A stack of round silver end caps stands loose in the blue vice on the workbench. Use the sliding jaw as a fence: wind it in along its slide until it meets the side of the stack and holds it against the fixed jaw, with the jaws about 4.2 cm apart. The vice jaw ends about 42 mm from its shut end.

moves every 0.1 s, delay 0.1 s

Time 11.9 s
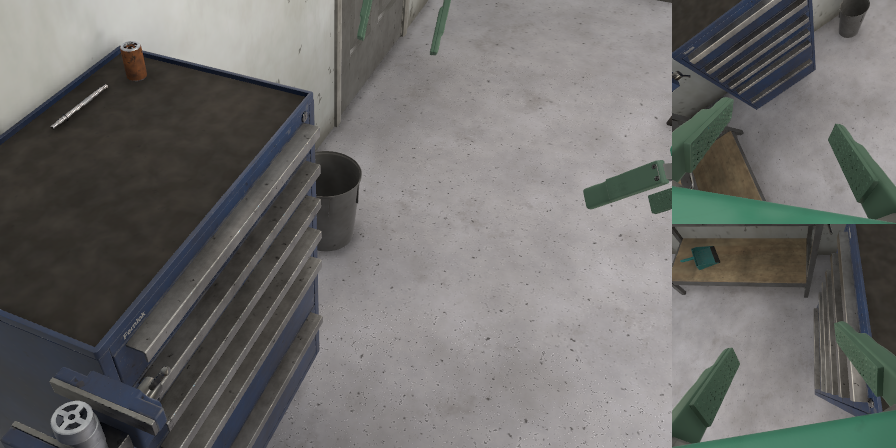C543 R528636493480574435402487515104e633605521 L586630396448575540584539537104e670599448

hold
R500501500 L500501500
R500503500e500504500 L500504500e500504500
R500507500e500508500 L500507500e500508500
R500511500e500512500 L500511500e500511500
R500514500e500515500 L500514500e500514500
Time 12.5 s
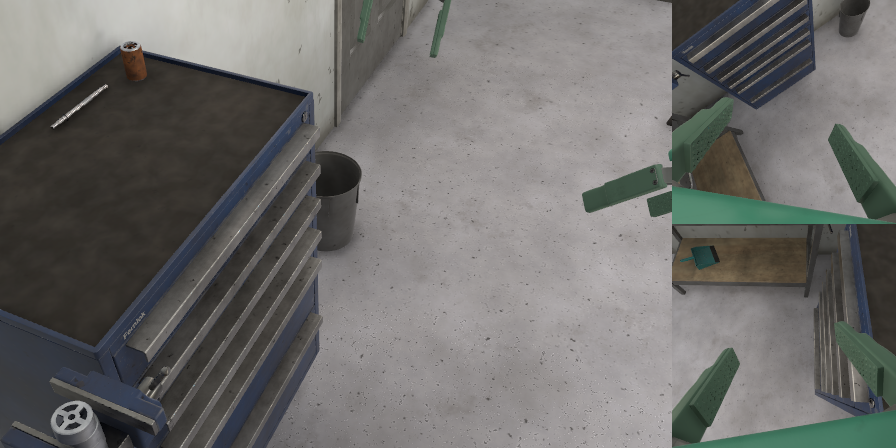C543 R528637493480574435402487515104e633606521 L586631396448575540584539537104e670600448

R500518500e500519500 L500518500e500519500
R500521500e500521500 L500521500e500521500
R500525500e500521500 L500524500e500522500
R500527500e501521500 L500527500e500523501
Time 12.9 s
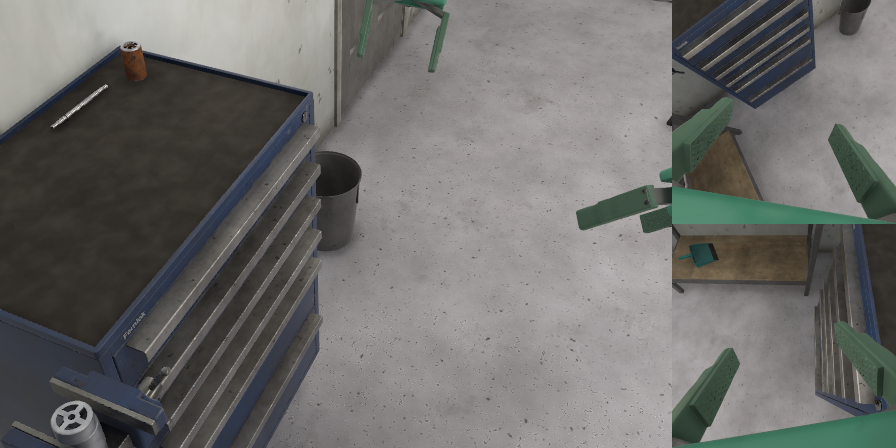C543 R528645493480574435402487515104e633614521 L586639396448575540584539537104e670608448

R500526500e501522500 L500526500e500524500
R500524500e500523500 L500524500e500523500
R500521500e500522500 L500521500e500522500
R500521500e500522500 L500522500e500522500
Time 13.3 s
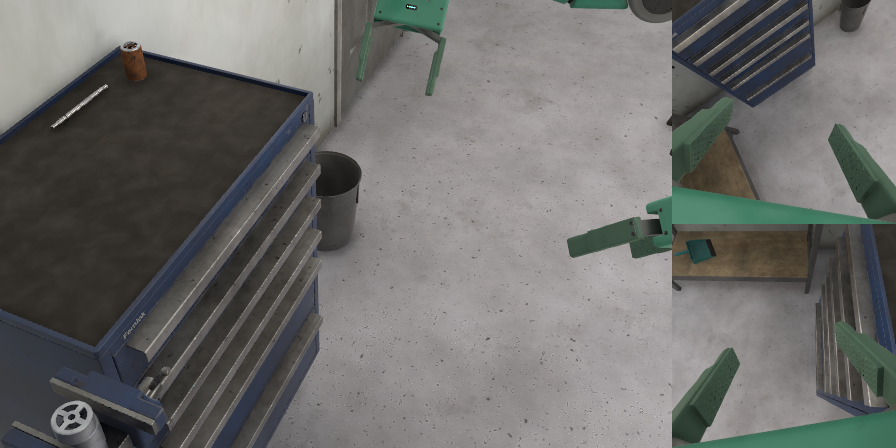C543 R528656493480574435402487515104e633623521 L586649396448575540584539537104e671617448

R500522500e500522500 L500522500e500522500
R500522500e500522500 L500522500e500522500
R500521500e500522500 L500520500e500521500
R500521500e500522500 L500521500e500521500
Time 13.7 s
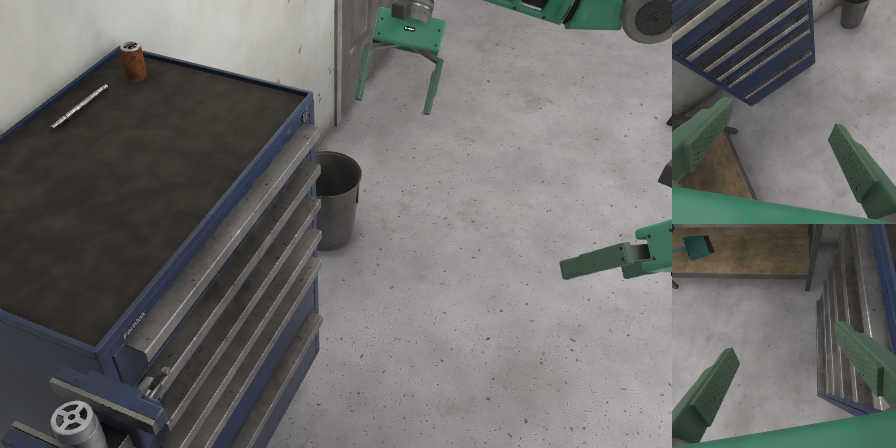C543 R528665493480574435402487515104e633632521 L586659396448575540584539537104e671626448

R500521500e500522500 L500521500e500522500
R500522500e500522500 L500523500e500522500
R500522500e500522500 L500521500e500522500
R500523500e500522500 L500523500e500523500
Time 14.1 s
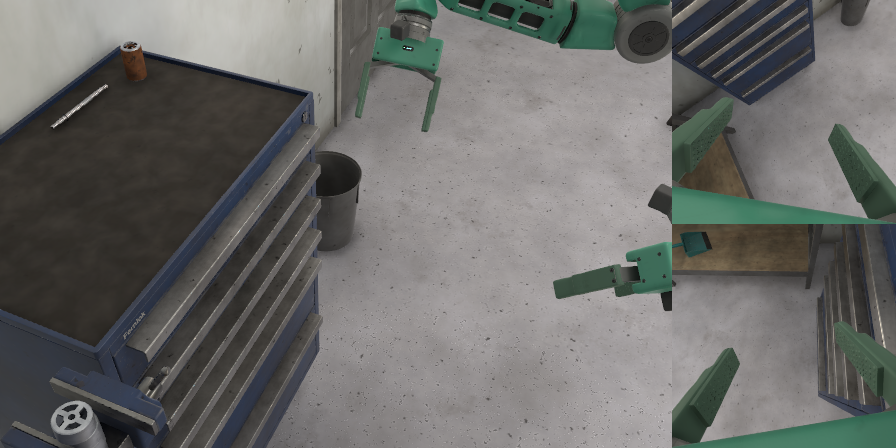C543 R528674493480574435402487515104e633641521 L586668396448575540584539537104e671635448

R500521500e500521500 L500521500e500522500
R500521500e500521500 L500521500e500521500
R500520500e500521500 L500520500e500520500
R500520500e500521500 L500521500e500521500
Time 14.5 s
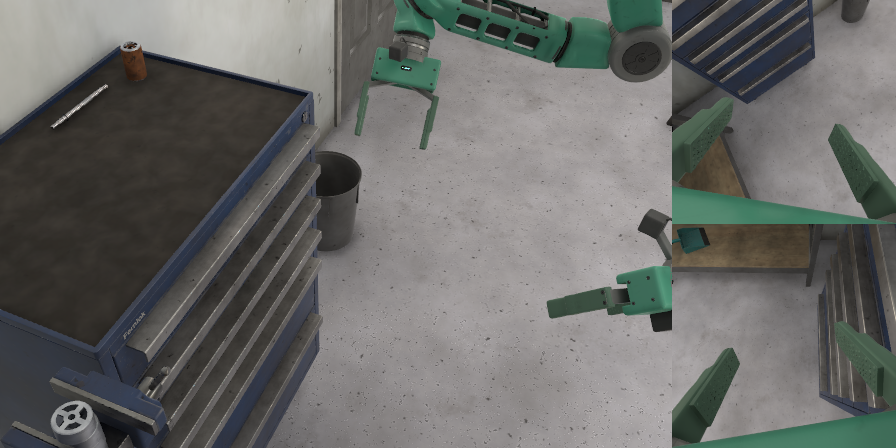C543 R528683493480574435402487515104e633650521 L586677396448575540584539537104e671645448

R500522500e500521500 L500522500e500522500
R500522500e500521500 L500521500e500521500
R500521500e500521500 L500520500e500520500
R500521500e500521500 L500521500e500521500
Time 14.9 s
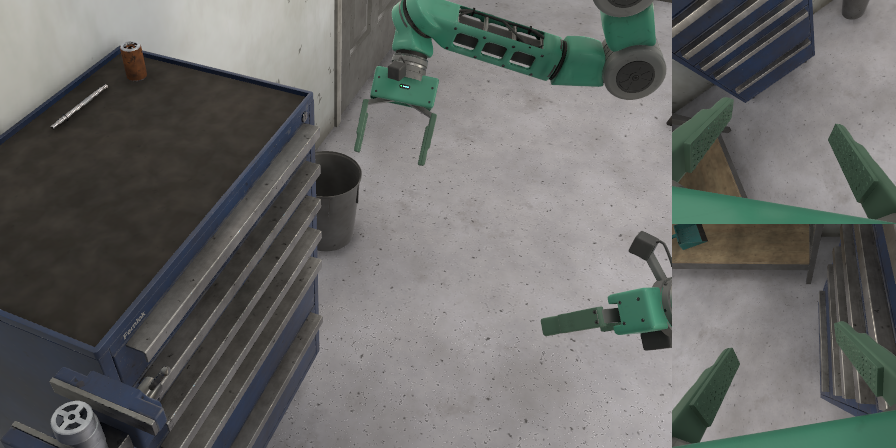C543 R528692493480574435402487515104e633659521 L586686396448575540584539537104e671654448

R500520500e500521500 L500521500e500521500
R500521500e500521500 L500521500e500521500
R500521500e500521500 L500521500e500521500
R500521500e500521500 L500521500e500521500
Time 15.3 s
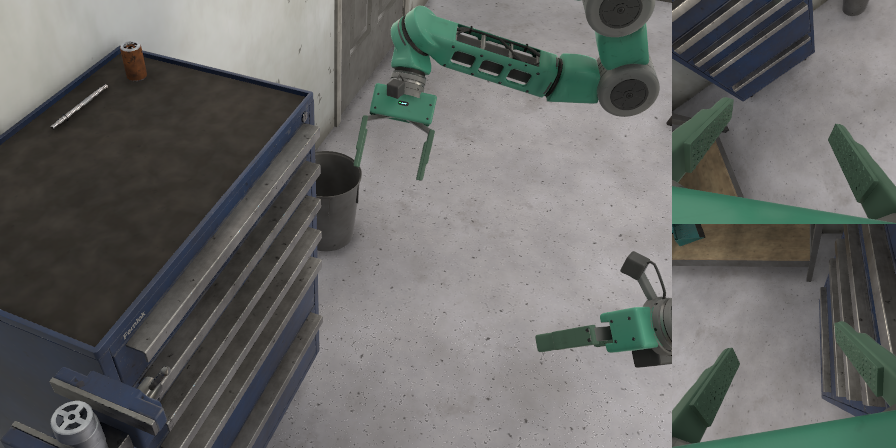C543 R528701493480574435402487515104e633668521 L586694396448575540584539537104e671662448

R500520500e500521500 L500520500e500521500
R500521500e500521500 L500521500e500521500
R500522500e500521500 L500522500e500521500
R500521500e500521500 L500521500e500521500
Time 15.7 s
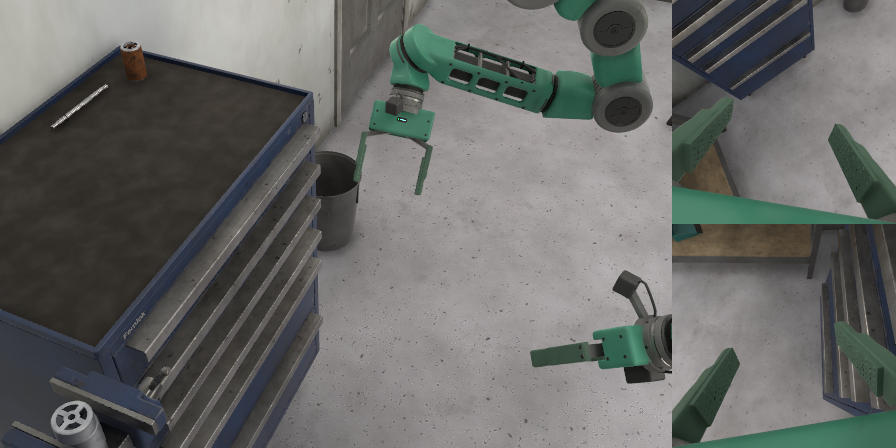C543 R528709493480574435402487515104e633676521 L586703396448575540584539537104e671671448

R500520500e500521500 L500520500e500521500
R500520500e500521500 L500520500e500520500
R500520500e500521500 L500520500e500520500
R500519500e500520500 L500519500e500520500
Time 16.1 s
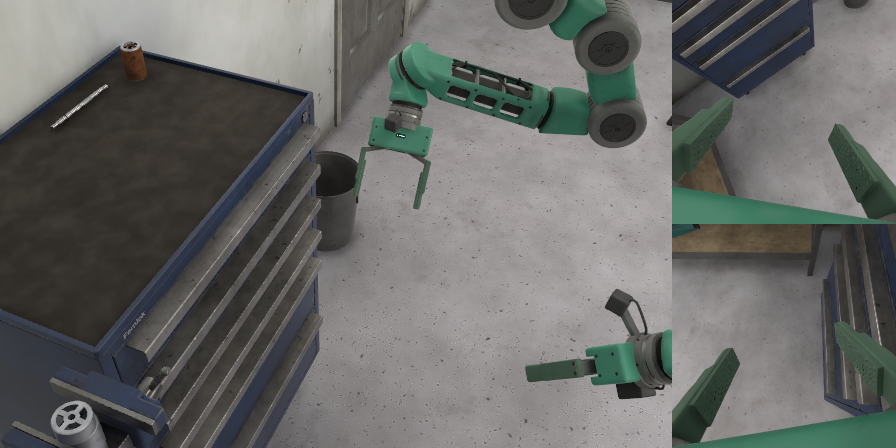C543 R528718493480574435402487515104e633685521 L586712396448575540584539537104e671680448

R500516500e500520500 L500516500e500519499
R500512500e499518500 L500512500e500516499
R500508500e499512500 L500508500e500510500
R500504500 Le500504500
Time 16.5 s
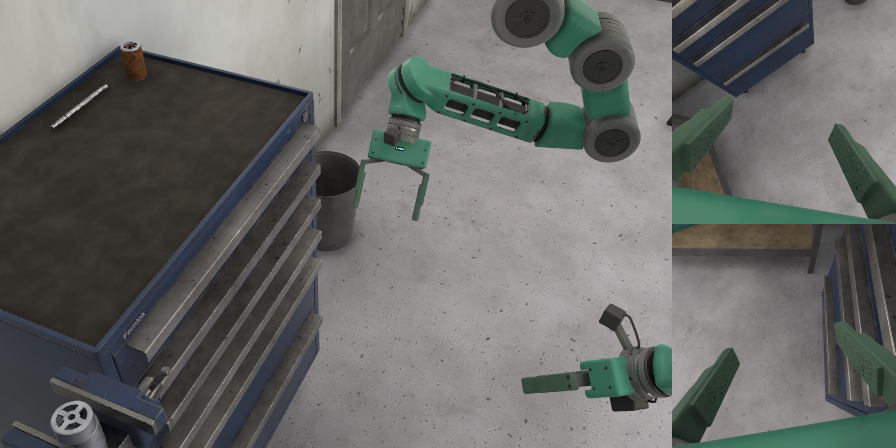C543 R528724493480574435402487515104e633694521 L586718396448575540584539537104e671688448

hold
hold
R491493479499500503460
R481485459499500505460
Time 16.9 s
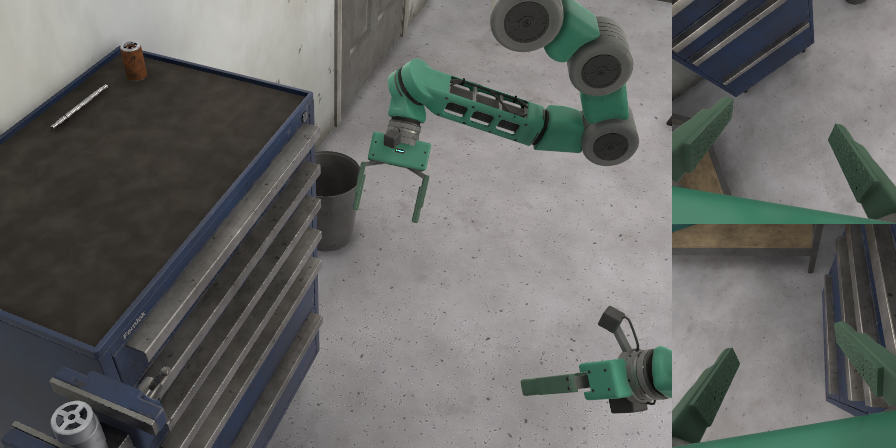C543 R528726493480574435402487515104e633695521 L586719396448575540584539537104e670688448

R476480450499500507460
R476479450498501507500
R477479449498501508460
R477480449498501507460
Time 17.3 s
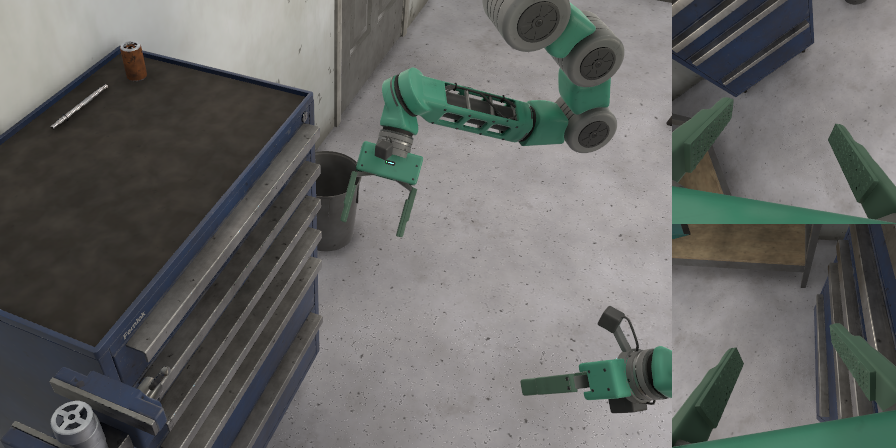C543 R521720477475571435403480515094e625700537 L586720396448575540584539537104e670689448

R477479448498500507460
R476478448498500507460
R476478448498501508460
R477479449498501508460
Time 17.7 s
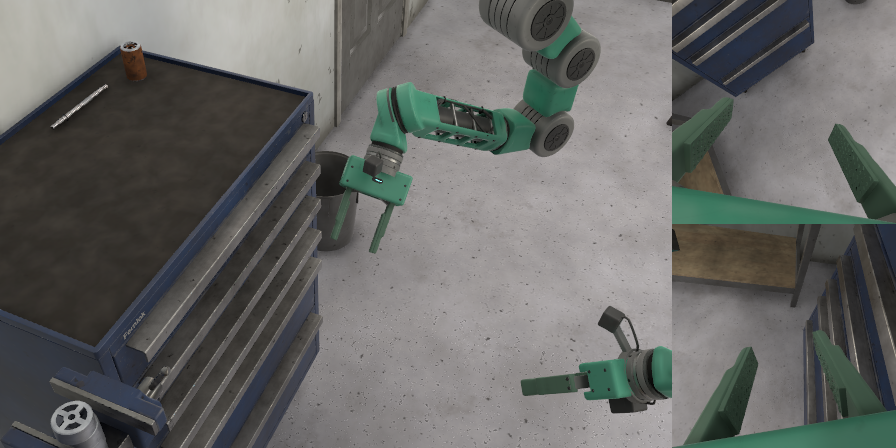C543 R511710453467566433406470516054e605707540 L586720396448575540584539537104e670689448

R477480449498500507460e458509474
R477479449498500507464e460506470
R476479449498501507500e463503467
R477478449498501507500e465499466
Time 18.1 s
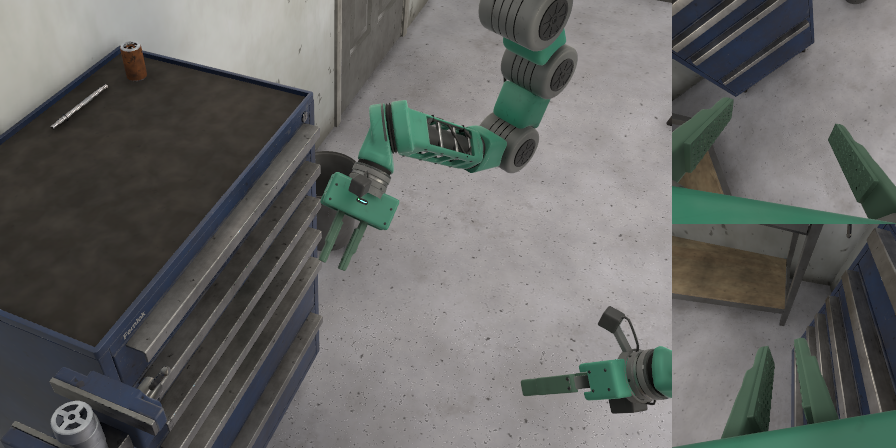C543 R501702432460561431410461517018e587710530 L586720396448575540584539537104e670689448

R477480450498500507500e468496465
R477479450498500507500e470493464
R476479450498501507500e472490463
R476479449498501507500e474488463
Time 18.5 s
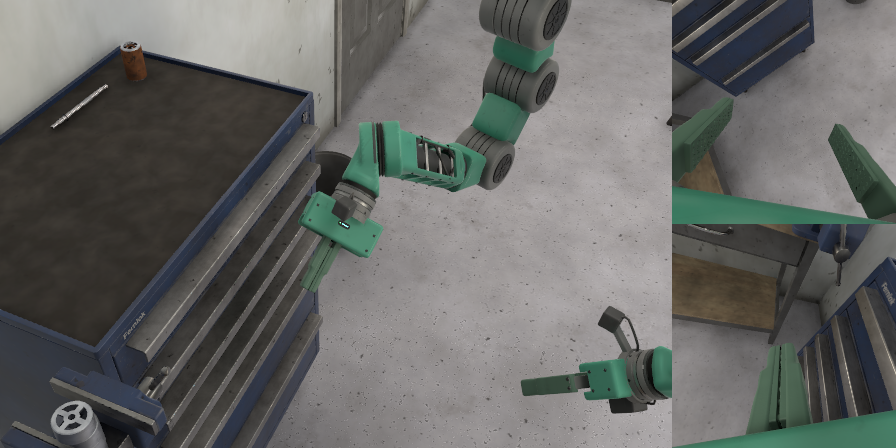C543 R492693411454555430414453519000e574709515 L586720396448575540584539537104e670689448

R477479449498501508500e476485463
R477479449498500508500e478483463
R477479450498500507500e478481462 Le500499500
R477480450498501507500
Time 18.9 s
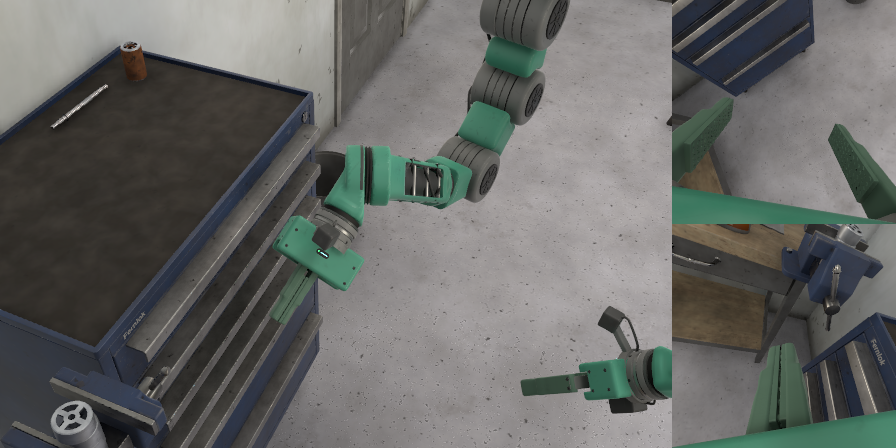C543 R484686392449549429419446521000e564703500 L586720396448575540584539537104e670689448

R476479449498501507500
R479480453499500507500
R486487471499500505500
R494495489
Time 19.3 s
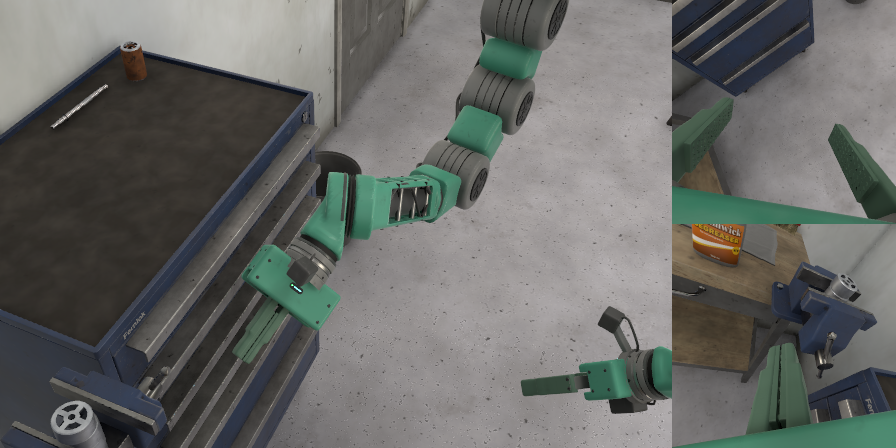C543 R474676368444542428425438522000e556693484 L586720396448575540584539537104e670689448

L501501501
hold
hold
hold
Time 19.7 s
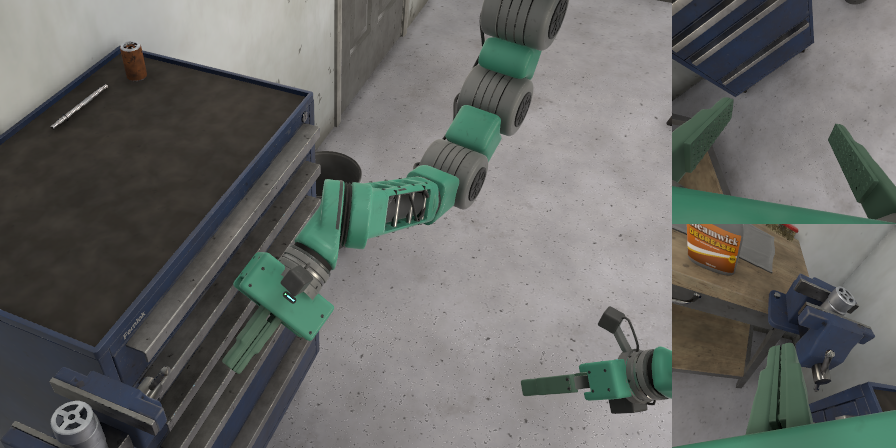C543 R473675366443540428426437523000e555691483 L586720396448575540584539537104e670689448

R492510505504497505500
R484521510509494511500
R479527511511492514500
R477524508511492514500
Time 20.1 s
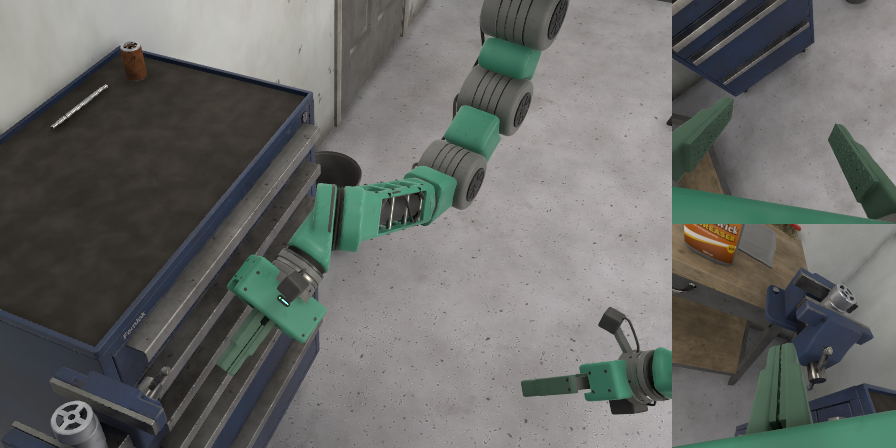C543 R470679367443540428430430516000e554692484 L586720396448575540584539537104e670689448

R476523502511492514500
R476520496510492514500
R478516491509493512500
R481509489508494510500
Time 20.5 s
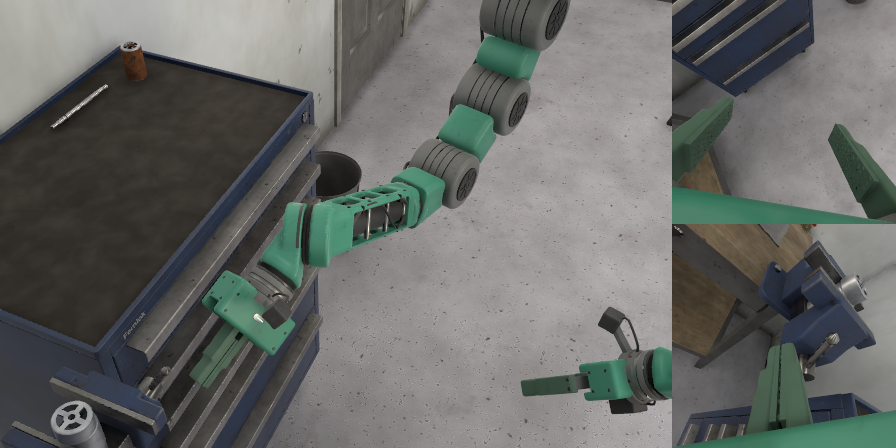C543 R460689368444540428445416497000e551693485 L586720396448575540584539537104e670689448

R485497490503497505500
R487488495498500500500
R482483501494502498500
R474482506491503497500
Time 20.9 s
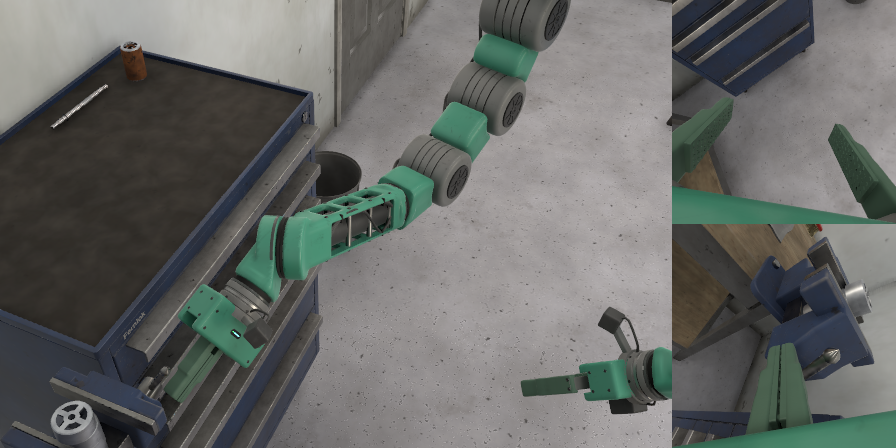C543 R453689365444539427453412490000e547688482 L586720396448575540584539537104e670689448

R464483510489504496500
R458486512488505495500
R457491515489505493500
R462500517491506492500
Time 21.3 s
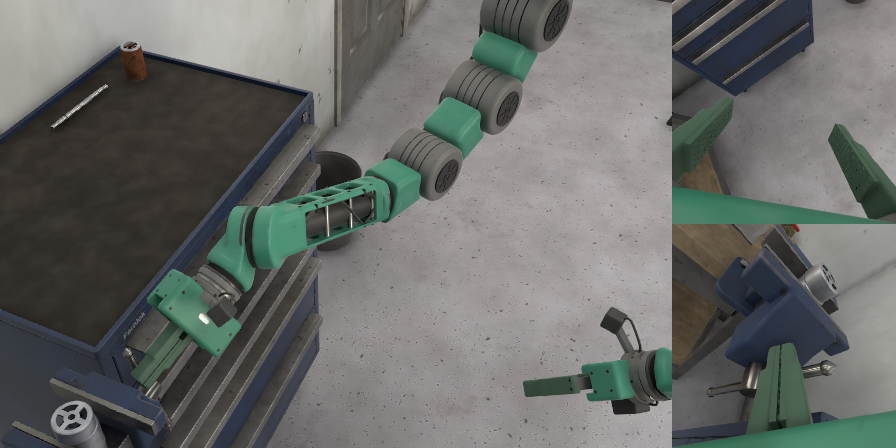C543 R441683367442532425447415504000e541684482 L587720396448575540584539538104e671689448

R469512515495511495500
R478526511500515499500
R491537508504516503500
R502542505507514506500
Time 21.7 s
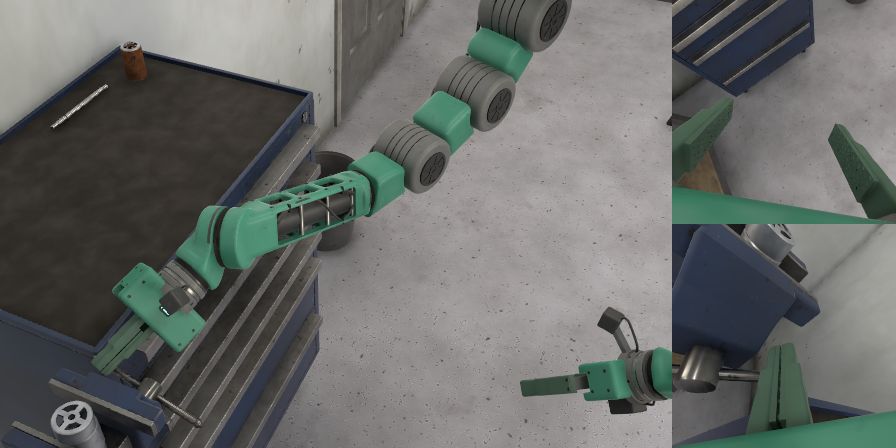C543 R428687372435530431443420519000e537681482 L586720396448575540584539537104e670689448

R512544504510509507500
R521542503511504506500
R527536500511499504500
R532532495512494502500
